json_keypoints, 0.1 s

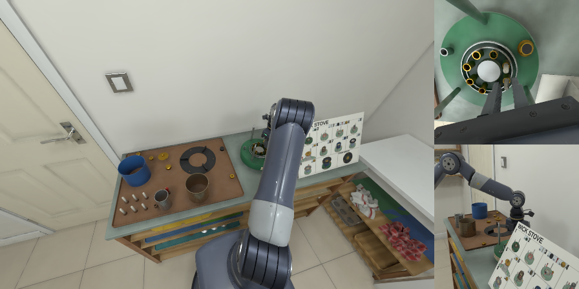R 547 -323 109, -1 1 -100, 38 -93 -1, 22. Base. Head -16 45. Camera 20 130 747, 68 -19 -71, -27 -96 0
{"arm": {"points": [548.8, -323.4, 228.6, 539.5, -303.4, 108.8, 555.2, -341.9, 108.3]}, "base": [0.0, 0.0, 0.000], "head": [-0.274, 0.790]}

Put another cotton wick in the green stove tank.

{"arm": {"points": [549.1, -316.7, 248.2, 539.9, -296.8, 128.4, 555.6, -335.3, 128.0]}, "base": [-0.1, -0.2, 0.000]}
